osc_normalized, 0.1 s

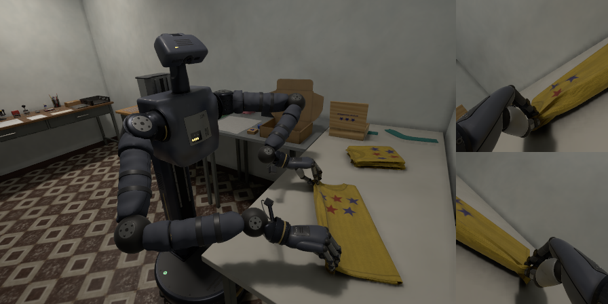R 681 -120 39, 50 23 -83, 76 35 55, 0, tips 16 39 124, 24 52 126, 4 51 126, -12 47 121, -28 49 109. L 529 209 39, 50 23 -83, -76 -35 -55, 1, tips 14 -35 125, 21 -50 126, 4 -52 126, -12 -48 122, -27 -49 110. Base. Camera 768 -598 561, -59 69 -42, 78 62 -8

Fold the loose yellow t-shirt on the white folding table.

[-0.017, -0.006, -0.022, -0.015, 0.027, 0.000, 1.00, 0.000, 0.000, 0.000, 0.000, 0.000, 0.000, 0.000, 0.000, 0.000, 0.000, 0.000, 0.000, 0.000, 0.000, 0.000, -0.017, -0.008, -0.019, -0.018, 0.024, 0.000, 1.00, 0.000, 0.000, 0.000, 0.000, 0.000, 0.000, 0.000, 0.000, 0.000, 0.000, 0.000, 0.000, 0.000, 0.000, 0.000, 0.000, 0.000, 0.000]
